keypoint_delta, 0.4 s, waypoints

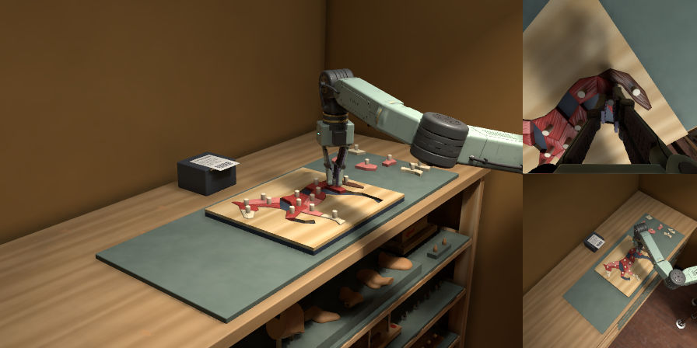R 184 560 1508, 1 100 -1, 98 0 18, 9. Base. Camera 617, 0 34 94, 100 0 0

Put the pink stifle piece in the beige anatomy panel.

R500501500488501498512501502 B500500500
